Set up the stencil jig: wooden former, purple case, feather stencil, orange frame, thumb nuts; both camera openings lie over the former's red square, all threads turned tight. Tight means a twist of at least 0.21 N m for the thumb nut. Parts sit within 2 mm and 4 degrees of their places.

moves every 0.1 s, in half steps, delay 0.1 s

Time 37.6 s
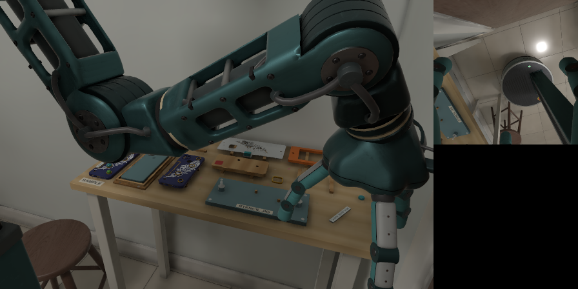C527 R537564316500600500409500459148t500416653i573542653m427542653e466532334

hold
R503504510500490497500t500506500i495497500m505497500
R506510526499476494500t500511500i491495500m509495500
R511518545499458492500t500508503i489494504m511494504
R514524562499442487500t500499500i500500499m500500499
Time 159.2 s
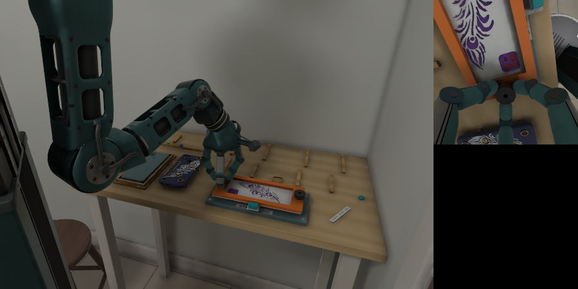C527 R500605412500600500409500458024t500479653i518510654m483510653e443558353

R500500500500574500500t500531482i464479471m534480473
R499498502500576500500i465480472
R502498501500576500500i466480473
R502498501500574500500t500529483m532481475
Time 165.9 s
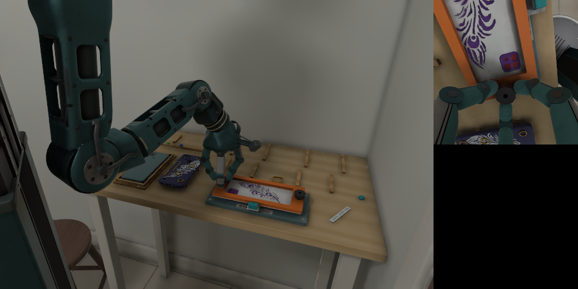C527 R500605412500600500410500457025t500479653i518511653m482510652e443558353

R500500500500570500500t500512495i487492493m513493493
R502500501500574500500t500522490i477487485m523487485
R502500501498576499500t500527486i473484481m528483479
R503500500498576499500t500528484i471483479m531482476
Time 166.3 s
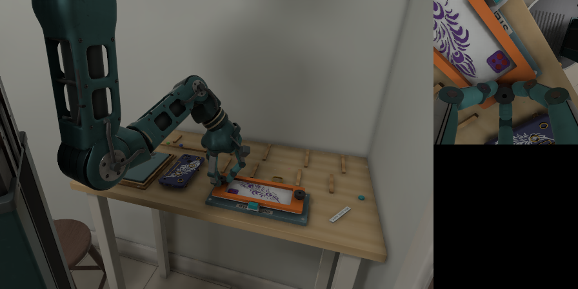C527 R499605412500600501400500493021t500479652i516509651m484509653e447558356

R498500499499574502500t500529483i467480474m532481474
R497498498499570502500
R497498498500548500500i466480474
Rt500527484
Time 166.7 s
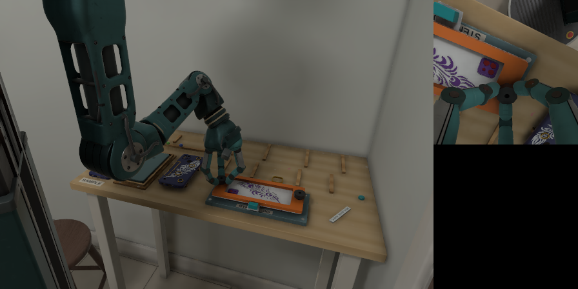C527 R500605412500600500410500543019t500483652i517510652m485508651e452559364

hold
hold
R498500499500500500500
hold
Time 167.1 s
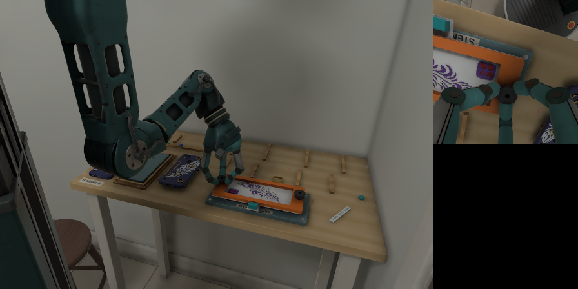C527 R500605412501600500417500555019t500483652i517510652m485508651e453559365

hold
hold
R496498499t500517491i477487487m521488487
R494498498500504503500t500503499i496497499m504498499
Rt500499500i501500500m499500500
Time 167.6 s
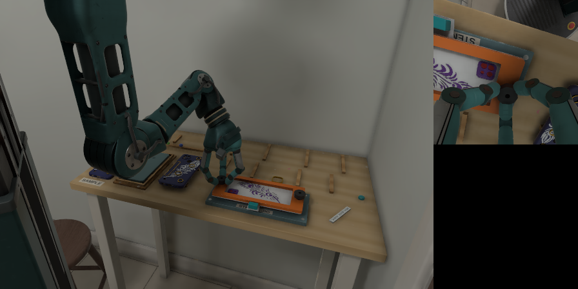C527 R500605412501600500416501555020t500483652i518510652m485508651e453559365

Rt500499500m499501500
R496500499500502500500t500499499i501501499m499500499
Rt500499499i502501500m499501499
Rt500494499i506504500m494503499
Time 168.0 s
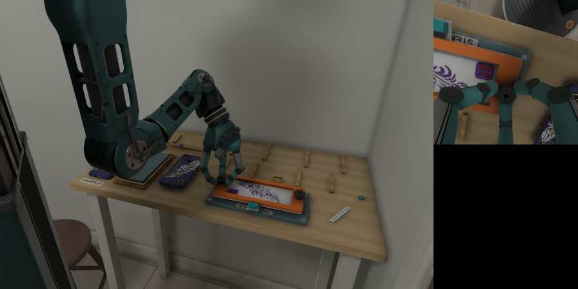C527 R500605412500600500417500556025t500479653i519511652m483510652e453559365

Rt500492499i505503500m493504500
R500500500500500500500t500493500i504502500
Rt500497501m497502501
R500496500t500496501i504502501m496502501
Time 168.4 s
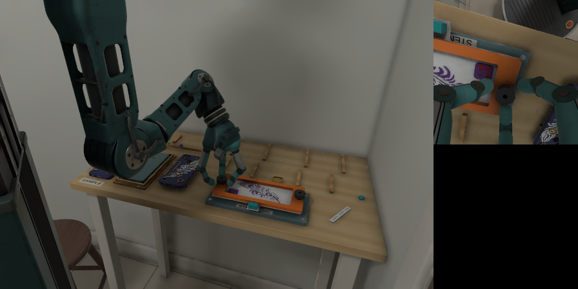C527 R499605412500600500418500557039t500472652i524514652m477514652e453559365

R503476500504498495500t500492501i508505501m492505501
R508454499510498490500t500486500i513507500m487507500
R522438497520498475500t500484500i515509500m485509500
R541430498529498464500t500482500i516509500m484509500
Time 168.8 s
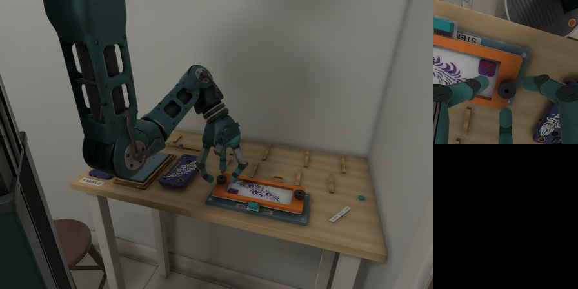C527 R500602412502600502417501556051t500466653i529517653m471517653e452559364

R558416498522500469500t500484500i515509500m485509500
R567408500510502483500
R562418503504504491500
R545444503502502494500
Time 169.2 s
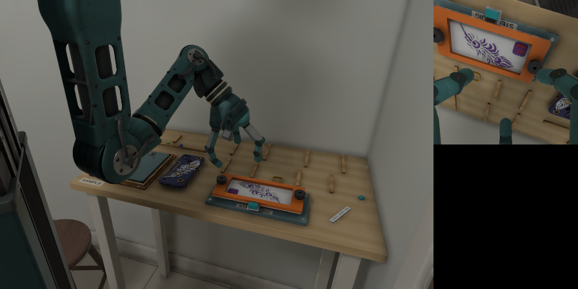C527 R509586412521596518418508556093t500445653i547527653m453527653e451559363

R524470500
hold
hold
hold
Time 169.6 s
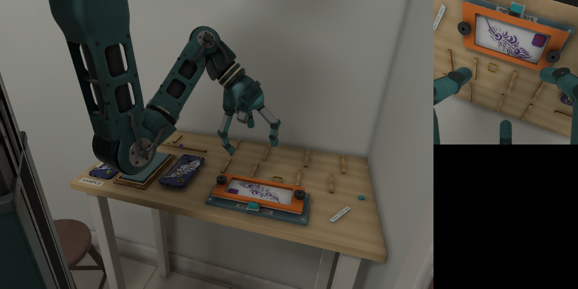C527 R518576412525595519419510557100t500442653i550529653m450529652e455559368

hold
hold
hold
R499500502
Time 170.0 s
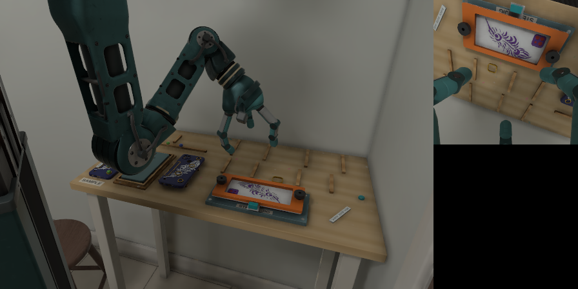C527 R518576412525595519419510557100t500442653i550529653m450529652e455559368

hold
hold
hold
hold
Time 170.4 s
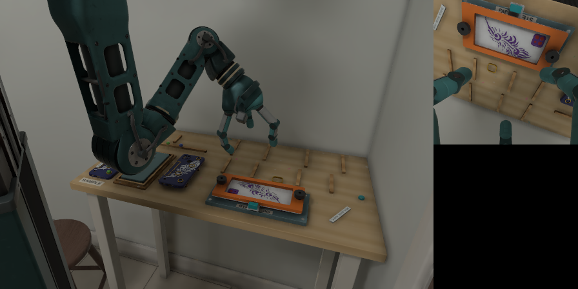C527 R517576412525595518419510557100t500442653i550529653m450529652e455559368

hold
hold
hold
hold
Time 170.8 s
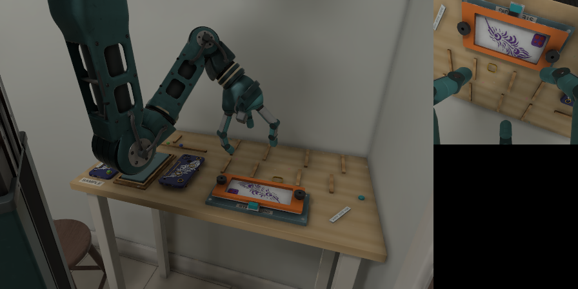C527 R517576412525595519419510557100t500442653i550529653m450529652e455559368

hold
hold
hold
hold
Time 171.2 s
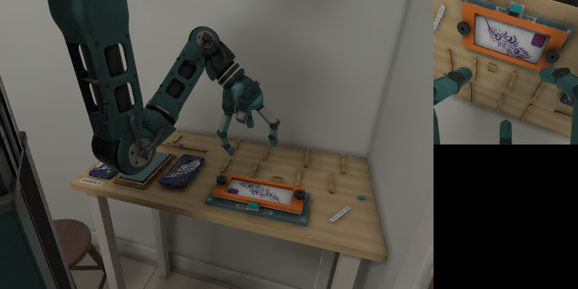C527 R517576412525595519419510557100t500442653i550529653m450529652e455559368

done
